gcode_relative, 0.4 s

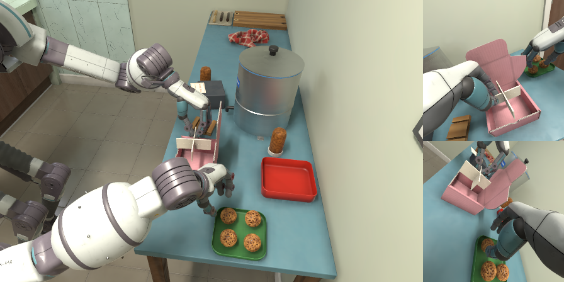R 905 -207 93, 28 1 -96, 33 94 11, 48, tips 21 24 153, 30 92 154, 6 92 155. L 807 22 135, 9 -25 -96, -100 1 -10, 0, tips 21 -48 153, 29 -67 154, 5 -66 155. Base. Camera 916 -685 759, -6 73 -68, 99 11 4

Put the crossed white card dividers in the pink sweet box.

T1 G91 G1 X11.3 Y2.4 Z0.2 A-1.3 B0.0 C4.3 S47.9
T2 G91 G1 X0.0 Y0.0 Z0.0 A0.0 B0.0 C0.0 S0.4
